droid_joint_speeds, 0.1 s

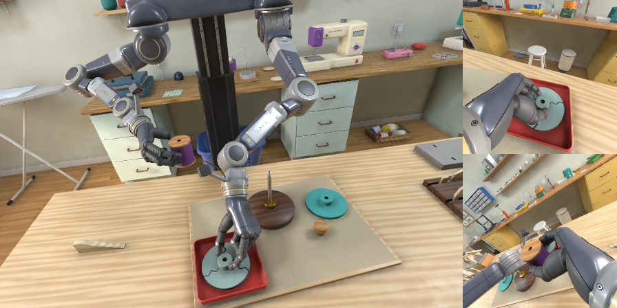R joints 98 71 -120 123 -3 -7 139, 443 -177 211, 37 86 -34, 92 -40 0, 46, tips 15 16 124, 24 77 125, 6 77 126, -10 43 56, -22 41 51. L joints -7 57 -77 48 8 -47 123, 659 -118 40, 32 -54 -78, -87 -50 -1, 17, tips 16 -25 124, 15 -69 125, 6 -45 63, -10 -42 56, -22 -42 51. Torso joints 592. Base. Camera 979 -119 542, -82 11 -57, 20 97 -11

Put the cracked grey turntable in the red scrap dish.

[0.00, 0.00, 0.00, 0.00, 0.00, 0.00, 0.00, 0.68, 0.000, 0.000, 0.000, 0.000, 0.000, 0.000, 0.000, 0.000, 0.000, 0.000, 0.000, 0.000, 0.000, 0.000, 0.000, 0.00, 0.00, 0.00, 0.00, 0.00, 0.00, 0.00, 0.80, 0.001, 0.014, 0.001, 0.000, -0.012, 0.001, 0.000, 0.000, 0.000, 0.000, 0.000, 0.000, 0.000, 0.000, 0.000, 0.000, 0.000, 0.000, 0.00]
